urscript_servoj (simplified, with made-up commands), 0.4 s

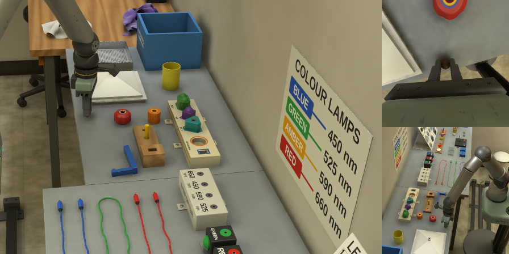R joints -38 34 4 114 -5 33 61, 388 312 24, 0 0 -100, -26 -97 0, 20. Torso joints 534. Base. Camera 257 -1393 1002, 22 83 -52, 97 -22 6
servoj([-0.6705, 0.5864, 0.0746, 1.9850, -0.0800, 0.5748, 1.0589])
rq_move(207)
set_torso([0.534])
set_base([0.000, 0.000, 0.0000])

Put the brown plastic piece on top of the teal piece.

servoj([-0.6555, 0.5336, 0.0810, 1.9727, -0.0723, 0.6402, 1.0423])
rq_move(231)
